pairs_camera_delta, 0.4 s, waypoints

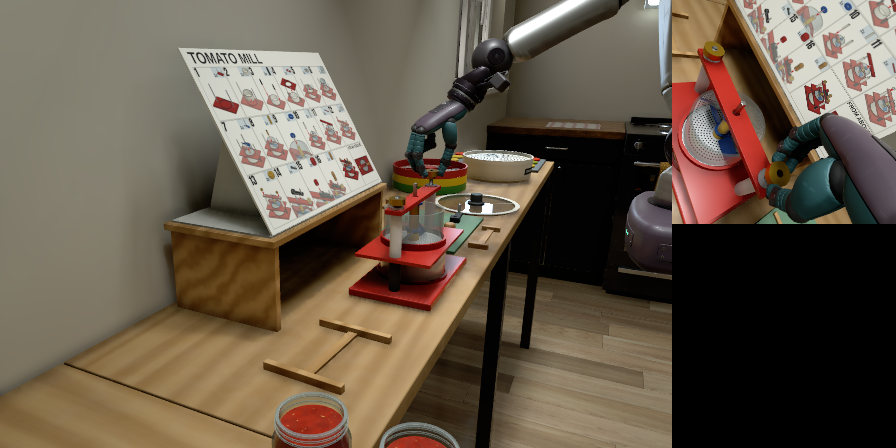R 188 -106 1053, 0 96 29, -99 5 -16, 19, tips 16 30 124, 24 65 125, 6 63 125, -10 42 56, -22 42 51. Base. Camera 395, 0 -96 -29

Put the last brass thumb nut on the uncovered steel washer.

position x=+0 y=+8 z=+2 grip=-15 thumb thumb_x=+1 thumb_y=+16 thumb_z=-5 index index_x=-2 index_y=-8 index_z=-2 middle middle_x=+0 middle_y=-7 middle_z=-3 ring ring_x=+0 ring_y=-1 ring_z=+1 little little_x=+1 little_y=+0 little_z=+0 | base forward=+0 left=+0 turn_left=+0.0
